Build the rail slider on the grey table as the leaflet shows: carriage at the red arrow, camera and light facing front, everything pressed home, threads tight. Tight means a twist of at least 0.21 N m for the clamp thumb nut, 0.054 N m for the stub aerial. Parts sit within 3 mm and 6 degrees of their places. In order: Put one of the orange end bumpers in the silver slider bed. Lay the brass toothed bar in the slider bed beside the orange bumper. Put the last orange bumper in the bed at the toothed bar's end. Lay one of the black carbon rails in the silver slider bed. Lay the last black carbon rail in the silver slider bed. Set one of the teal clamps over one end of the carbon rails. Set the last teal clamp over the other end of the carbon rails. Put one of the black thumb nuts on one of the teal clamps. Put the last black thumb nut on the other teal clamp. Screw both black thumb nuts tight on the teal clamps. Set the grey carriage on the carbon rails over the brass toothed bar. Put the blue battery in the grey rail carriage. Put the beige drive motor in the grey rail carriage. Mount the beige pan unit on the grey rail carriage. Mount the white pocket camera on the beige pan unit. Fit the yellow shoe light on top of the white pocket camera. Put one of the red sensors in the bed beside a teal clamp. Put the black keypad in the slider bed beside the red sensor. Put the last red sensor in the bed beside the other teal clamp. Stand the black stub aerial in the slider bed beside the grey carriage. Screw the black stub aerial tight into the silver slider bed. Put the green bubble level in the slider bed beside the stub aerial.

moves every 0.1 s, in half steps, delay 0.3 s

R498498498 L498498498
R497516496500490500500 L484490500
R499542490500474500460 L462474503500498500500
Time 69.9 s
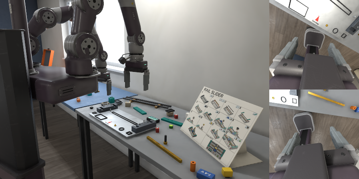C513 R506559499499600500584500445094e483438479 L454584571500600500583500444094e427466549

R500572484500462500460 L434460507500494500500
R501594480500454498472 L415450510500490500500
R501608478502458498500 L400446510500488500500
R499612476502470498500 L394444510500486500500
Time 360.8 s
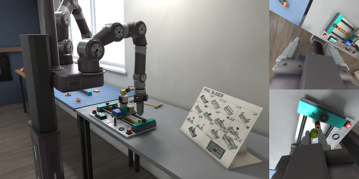C513 R505616563501600500465500406024e505488562 L417554655500600500585500447085e402444612

R432560459
R464562477
R486540488
R495512495
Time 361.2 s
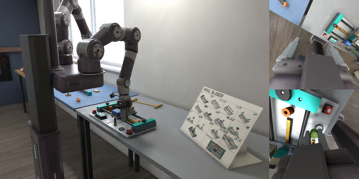C513 R486622552500600500463500407024e500496568 L417554655500600500585500447085e402444612

hold
hold
R498498498
R496500501
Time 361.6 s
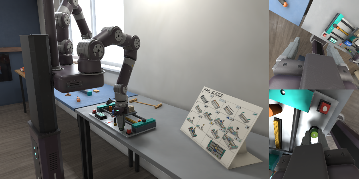C513 R483630551500600500463500407024e499507570 L417554655500600500585500447085e402444612

R496502501
R498504498
R500504498
R500504498
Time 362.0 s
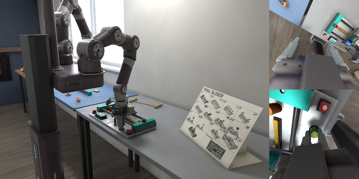C513 R482630551500600500463500407024e498507570 L417554655500600500585500447085e402444612

R500506498
R500506498
R500506498
R498508498
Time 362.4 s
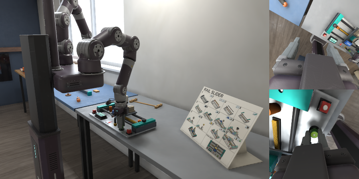C513 R482631551500600500463500407024e498508570 L417554655500600500585500447085e402444612

R498504498
R498502498
hold
hold
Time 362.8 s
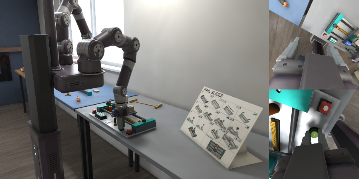C513 R482632551500600500463500407024e498510571 L417554655500600500585500447085e402444612

R498500498502500502518
hold
R500498498500500500500
hold
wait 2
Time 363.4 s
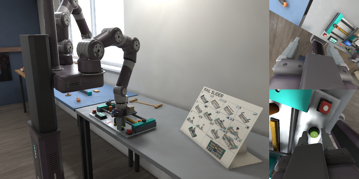C513 R482633551500600501463500407042e499510570 L417554655500600500585500447085e402444612

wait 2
R498468498 L500498498500500500495
R501432496500498500538
R514404486500490500500
R527388474500478500500 L497498496
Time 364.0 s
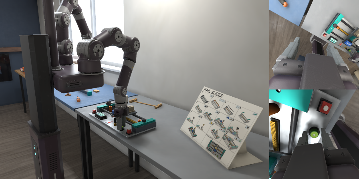C513 R482630551500600500463500407042e498507570 L417554655500600500585500447080e402444612

R541386462500468500500
R552390452500462500500
R559394447498458500500
R563396445498456498500e484382383
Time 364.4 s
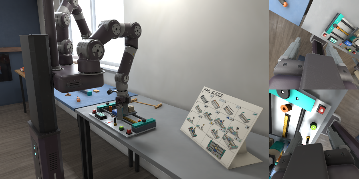C513 R488608547500600501477501403080e502483559 L417554655500600499585500447080e402444612

R563398443498468498500e460392386 Le501494504
R561398443496482501500e441406397
R561398445496488501500e432420415
R564396449498486500500e427432425
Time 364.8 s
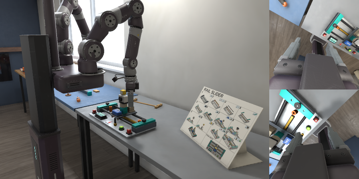C513 R499588537500600502504502400080e503463540 L417554655500600499585500447080e402444612

R565398445498478500500e435446440
R563404443498472500500
R556422450498476500500
R545444461498484500500
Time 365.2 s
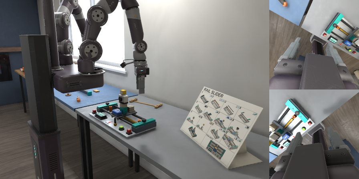C513 R513566526501600501515501401080e489445521 L417553655500600499585500447080e403443612

R527470476498492500500
hold
R502498498
hold
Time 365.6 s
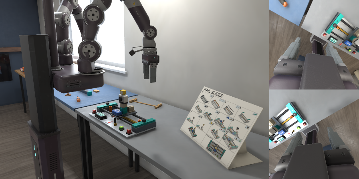C513 R524552517500600501530501405080e480439513 L417553655500600500585500447080e403443612

hold
hold
hold
hold
